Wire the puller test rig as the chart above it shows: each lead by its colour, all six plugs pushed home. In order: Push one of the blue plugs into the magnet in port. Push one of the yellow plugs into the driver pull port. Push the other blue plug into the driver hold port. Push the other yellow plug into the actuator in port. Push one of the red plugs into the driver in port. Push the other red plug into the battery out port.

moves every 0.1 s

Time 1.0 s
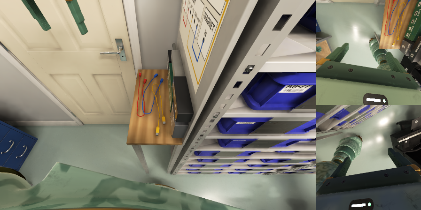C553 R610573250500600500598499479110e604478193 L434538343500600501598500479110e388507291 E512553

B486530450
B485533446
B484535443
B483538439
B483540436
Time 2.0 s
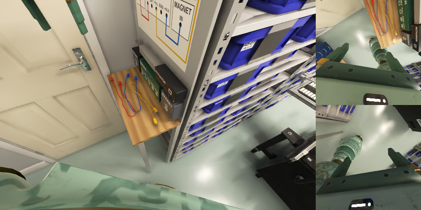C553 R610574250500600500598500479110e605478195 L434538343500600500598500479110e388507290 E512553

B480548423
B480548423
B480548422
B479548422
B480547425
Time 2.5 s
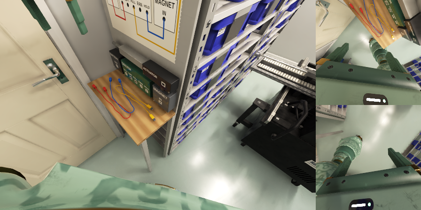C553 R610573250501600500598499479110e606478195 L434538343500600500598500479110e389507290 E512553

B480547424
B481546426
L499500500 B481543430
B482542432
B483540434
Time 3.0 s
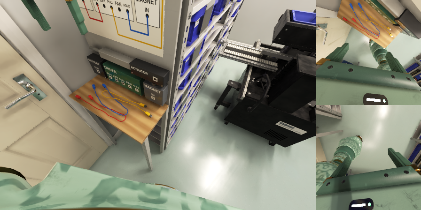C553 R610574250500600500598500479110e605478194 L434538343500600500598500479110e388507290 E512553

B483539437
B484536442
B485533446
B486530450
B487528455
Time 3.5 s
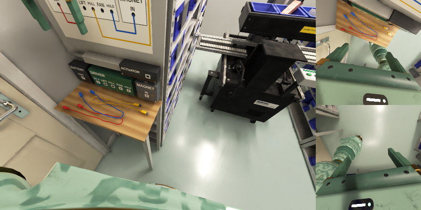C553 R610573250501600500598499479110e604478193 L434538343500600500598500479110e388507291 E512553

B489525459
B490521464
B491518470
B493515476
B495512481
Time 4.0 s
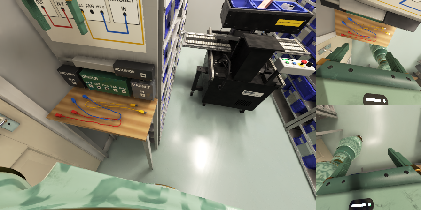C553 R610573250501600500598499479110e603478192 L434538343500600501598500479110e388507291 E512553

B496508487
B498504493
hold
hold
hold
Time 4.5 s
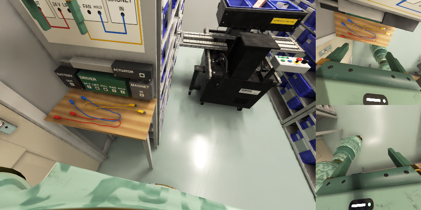C553 R610573250501600500598499479110e602478191 L434538343500600500598500479110e388507292 E512553

hold
hold
hold
hold
E509498
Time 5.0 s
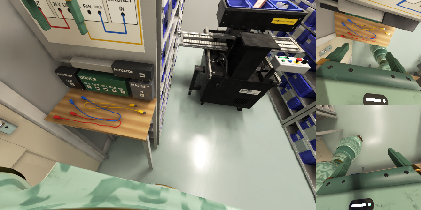C553 R610573250501600500598499479110e602478191 L434538343500600501598500479110e388507292 E512553

E532491
E564482
E590475
E599473
E585477
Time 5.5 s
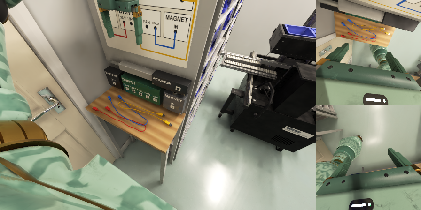C547 R610576208500600500584499445110e582480155 L479540358500600500584500446110e418509326 E533547

E555485
hold
hold
hold
hold
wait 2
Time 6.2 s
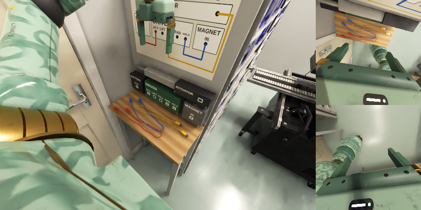C545 R606576192500600500575499434110e571481144 L497541359500600500575500434110e432510336 E541545

L490511501502495499484
L479523502504490498461
L470532503505486497500
L466536504505483497479
L466538505505482497500
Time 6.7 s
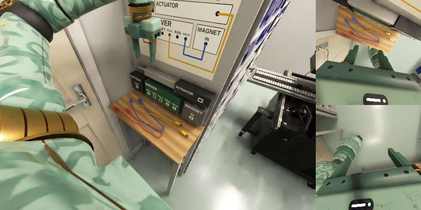C545 R606576192500600500575499434110e571481144 L486553361503600507587501450050e419520335 E541545

L468538506506482498487
L470540508506482498500
L473541511506483498494
L475543516506483499500
L479544519506483499500
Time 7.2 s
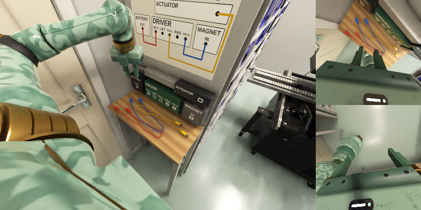C545 R606576192500600500575499434110e571481144 L471575366503598519598501481031e404535328 E541545

L482546521507482500500
L484546523507482500500
L485546525507482500500
L486546525507483500500
L487547525506485500500
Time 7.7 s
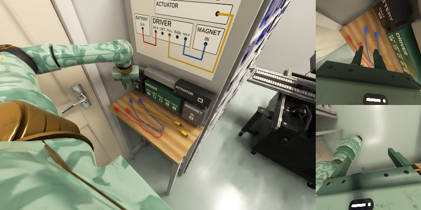C545 R606576192500600500575499434110e571481144 L463599379495595530599501513031e403540327 E541545

L488548524505487500500
L489548522504490500500
L491547520503494500500
L494542516502497500500
L497532512
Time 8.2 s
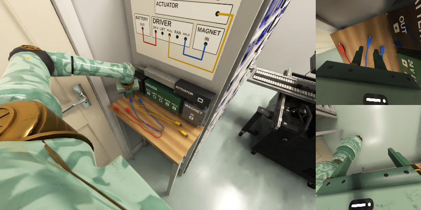C545 R606576192500600500575499434110e571481144 L458624390489593534596501529031e410542332 E541545

L498518507
hold
hold
L501499500
hold
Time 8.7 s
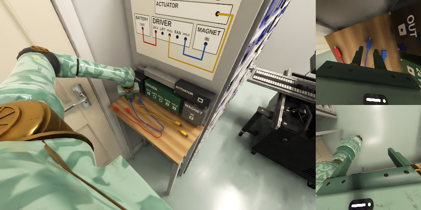C545 R606576192500600500575499434110e571481144 L457629392489593534596500529031e412543334 E541545

hold
hold
L500508505
L500516510500499500500
L500518510
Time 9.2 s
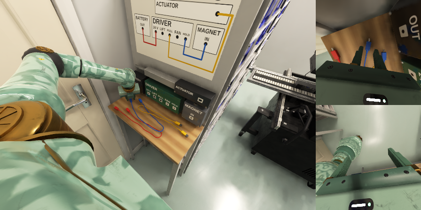C545 R606576192500600500575499434110e571481144 L457632394489593534596500529031e415544335 E541545

L499515506500499500500
L498509502
hold
hold
L500500500500500500469
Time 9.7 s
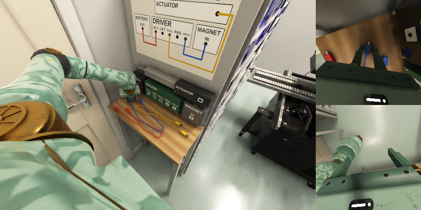C545 R606576192500600500575499434110e571481144 L457637395489593534595500530031e418545337 E541545

hold
hold
hold
hold
hold
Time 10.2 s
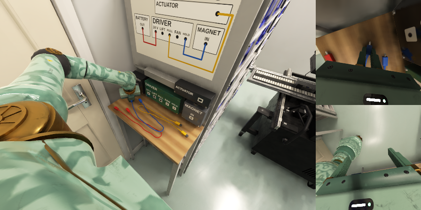C545 R606576192500600500575499434110e571481144 L457637395489593534595500530014e418545337 E541545

L500487499500504500500
L502474497500508500500
L508465490500512499500
L516466483500515500500
L528475475500516500500
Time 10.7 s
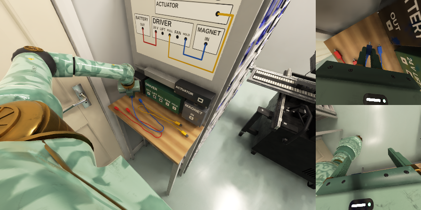C545 R606576192500600500575499434110e571481144 L462623390496593536599500512014e410543332 E541545

L538486468500516500500
L542494464499515500500
L543498462499514500500
L544500461499514500500
L544501462500514500500e522498513
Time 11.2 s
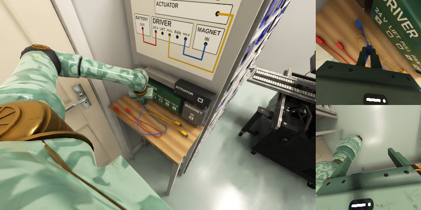C545 R606576192500600499575499434110e571481144 L484621371505593536599500485014e414542335 E541545

L543500462500514500500e526497514
L543499462500514499500
L543500462499514499500
L543500462499515500500
L543500462500515500500
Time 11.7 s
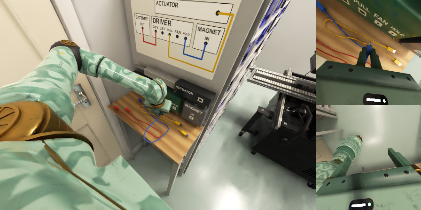C545 R606576192501600499575499434110e570480144 L506620351514593533592501460014e430541342 E541545

L543500462500514500500
L543500463499514500500e546500508
L542499466499514499500e544498505
L541499476500513499500
L539500487500512499500
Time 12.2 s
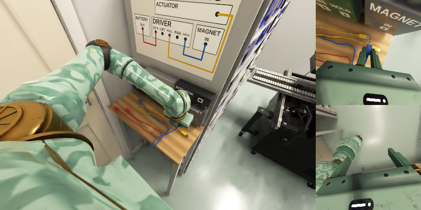C545 R606577192500600499575499434110e571481144 L528621335521593529579501439014e453542346 E541545

L531500500499508500500
L522499508499504500500
L510499509500501499500
L503499504
hold
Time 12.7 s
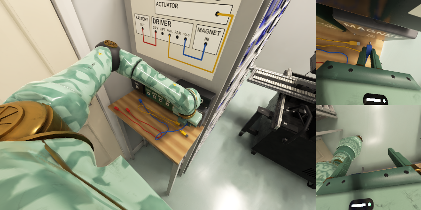C545 R606577192500600500575499434110e571481144 L536621337523593527576500435014e460543346 E541545

hold
hold
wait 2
L500500503498500501500
L501501505497500502500
L503500507497500502500
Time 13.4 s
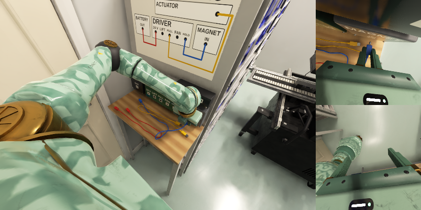C545 R606577192500600500575499434110e571481144 L536621339522594525576499435014e460543346 E541545

L504500506499500501500
L504499504
L503499503
L503499504
L505500506
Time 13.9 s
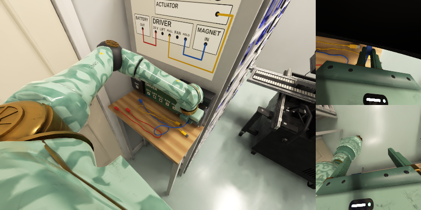C545 R606577192500600500575499434110e571481144 L538621341521595524576499435014e461543346 E541545

L506500508
L506500509
L506500508
hold
hold
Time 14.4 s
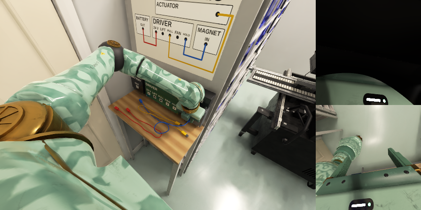C545 R606577192500600500575499434110e571481145 L540621342520595523576499435014e463543346 E541545

hold
L501500502
L499500500
L499500499
hold
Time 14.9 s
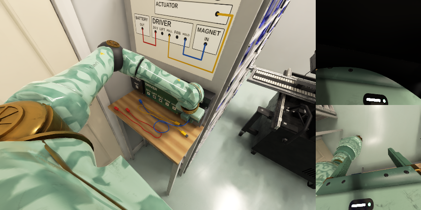C545 R606577192500600500575499434110e571481144 L539621342521595524576500435014e462543345 E541545

hold
hold
L499500499500500500516
hold
hold
hold
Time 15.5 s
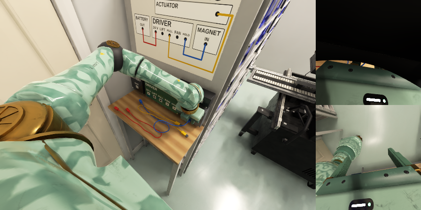C545 R606577192500600500575499434110e571481144 L539621342521595524576500435030e462543345 E541545

L499498500
L497489498501501499500
L494480495502503498500
L490479494503509498500
L487485494502515498497
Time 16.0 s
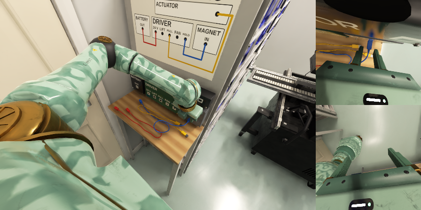C545 R606577192500600500575499434110e571481144 L536614340526593525570500428030e457540346 E541545

L486491495501518499500
L487495496500519499497
L488497497500518499500
L488498497500518499500
L487498497500518499500
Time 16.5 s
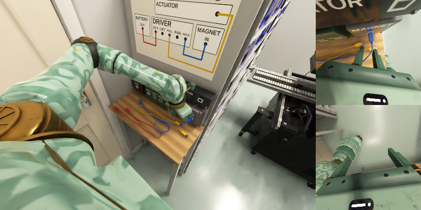C545 R606577192500600500575499434110e571481144 L529612338535593516542500409025e444540345 E541545

L487499497500518499500e478497497
L488499498500518499500e482499496
L490499499500519500497e484501496
L490499500500519499500e484502495
L491501501500518499500e486502496
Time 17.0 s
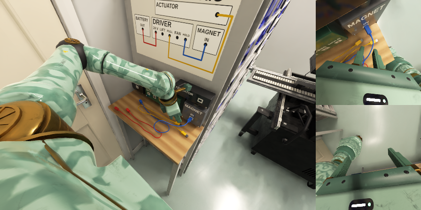C545 R606577192500600500575499434110e571481144 L524612338539592503510500400025e434541343 E541545

L492501502500518499496e488501497
L493501503500518499500
L494501505500519499500
L494502505500519499500
L495504506500518499500
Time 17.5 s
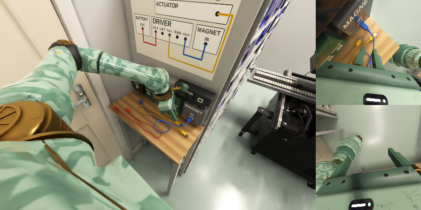C545 R606577192500600500575499434110e571481144 L520613340540591490477500403021e429541342 E541545

L496504507500518499500
L496506507500519499500
L497509506500518499500
L499517503500515499500
L502524500500511499505
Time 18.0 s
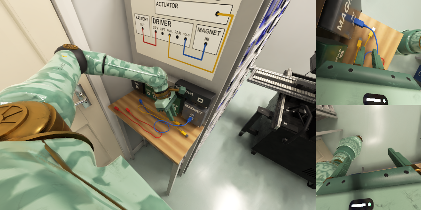C545 R606577192500600500575499434110e571481144 L519619343536591478448500414021e431544342 E541545

L507527495500506500500
L511525490500502500509
L514521487e519506504
L513516488e517505503
L509508493
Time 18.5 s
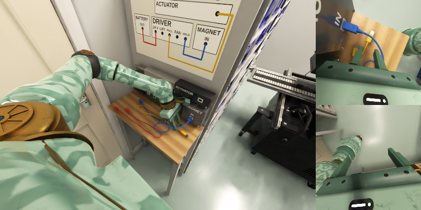C545 R606576192500600500575499434110e571481144 L525630338535591477445500416032e439549344 E541545

hold
hold
hold
L500500500
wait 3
L505503496500500500503
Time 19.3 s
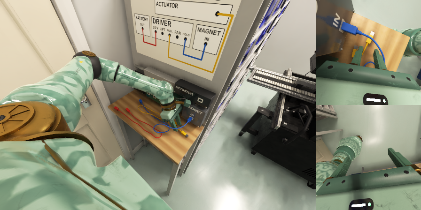C545 R606577192500600500575499434110e571481144 L526630337536590477446500416032e440550344 E541545

L510507493500499500505
L512510492
L511511493
L509510494
L507509495
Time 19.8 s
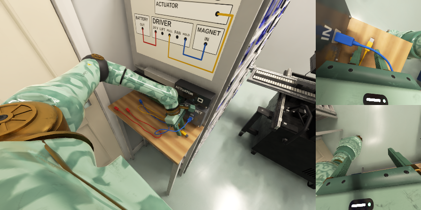C545 R606577192500600500575499434110e571481144 L531635334536591477446500416037e446553344 E541545

hold
L501502499
hold
L500500500500500500463
hold
